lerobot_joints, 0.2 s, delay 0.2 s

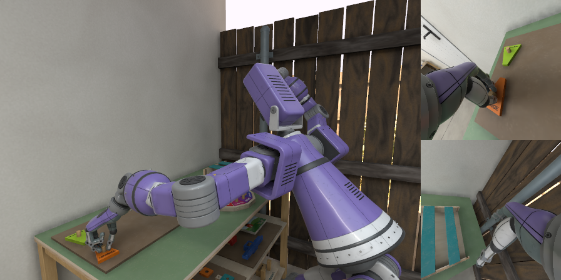R joints 168 62 -81 85 -104 115 -138, 474 -409 436, 0 0 -100, 87 -50 0, 96, tips 15 -12 123, 21 106 124, 4 106 125, -13 107 122. L joints 136 104 -109 106 51 -66 69, 395 598 36, 0 0 -100, -55 -84 0, 8, tips 15 -33 125, 24 -56 125, 6 -57 125, -10 -40 64. Torso joints 302. Base. Camera -342 800 469, 74 -66 -14, -67 -74 -2
{"right_j1.pos": 168.3, "right_j2.pos": 61.8, "right_j3.pos": -81.4, "right_j4.pos": 84.9, "right_j5.pos": -104.0, "right_j6.pos": 114.7, "right_j7.pos": -138.0, "right_grip.pos": 100, "right_thumb_x.pos": 14.9, "right_thumb_y.pos": -12.1, "right_thumb_z.pos": 123.1, "right_index_x.pos": 21.1, "right_index_y.pos": 105.7, "right_index_z.pos": 124.2, "right_middle_x.pos": 4.0, "right_middle_y.pos": 106.4, "right_middle_z.pos": 125.3, "right_ring_x.pos": -12.5, "right_ring_y.pos": 106.7, "right_ring_z.pos": 121.6, "left_j1.pos": 135.9, "left_j2.pos": 104.3, "left_j3.pos": -109.0, "left_j4.pos": 105.9, "left_j5.pos": 51.0, "left_j6.pos": -66.5, "left_j7.pos": 68.6, "left_grip.pos": 9, "left_thumb_x.pos": 14.8, "left_thumb_y.pos": -33.3, "left_thumb_z.pos": 124.7, "left_index_x.pos": 24.0, "left_index_y.pos": -56.1, "left_index_z.pos": 125.1, "left_middle_x.pos": 6.2, "left_middle_y.pos": -57.0, "left_middle_z.pos": 125.1, "left_ring_x.pos": -10.0, "left_ring_y.pos": -40.2, "left_ring_z.pos": 64.4, "t1.pos": 301.8, "forward.pos": 0.0, "left.pos": 0.0, "turn_left.pos": 0.0}

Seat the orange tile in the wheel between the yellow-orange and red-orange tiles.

{"right_j1.pos": 168.3, "right_j2.pos": 61.9, "right_j3.pos": -81.4, "right_j4.pos": 84.9, "right_j5.pos": -104.0, "right_j6.pos": 114.7, "right_j7.pos": -138.0, "right_grip.pos": 100, "right_thumb_x.pos": 14.9, "right_thumb_y.pos": -12.0, "right_thumb_z.pos": 123.1, "right_index_x.pos": 21.1, "right_index_y.pos": 105.6, "right_index_z.pos": 124.3, "right_middle_x.pos": 3.9, "right_middle_y.pos": 106.3, "right_middle_z.pos": 125.3, "right_ring_x.pos": -12.6, "right_ring_y.pos": 106.7, "right_ring_z.pos": 121.6, "left_j1.pos": 136.0, "left_j2.pos": 104.6, "left_j3.pos": -107.7, "left_j4.pos": 106.2, "left_j5.pos": 51.7, "left_j6.pos": -67.7, "left_j7.pos": 67.7, "left_grip.pos": 5, "left_thumb_x.pos": 15.8, "left_thumb_y.pos": -36.1, "left_thumb_z.pos": 123.8, "left_index_x.pos": 23.7, "left_index_y.pos": -55.4, "left_index_z.pos": 124.8, "left_middle_x.pos": 6.1, "left_middle_y.pos": -56.1, "left_middle_z.pos": 124.6, "left_ring_x.pos": -10.0, "left_ring_y.pos": -40.1, "left_ring_z.pos": 63.8, "t1.pos": 301.9, "forward.pos": -0.1, "left.pos": 0.0, "turn_left.pos": 0.0}
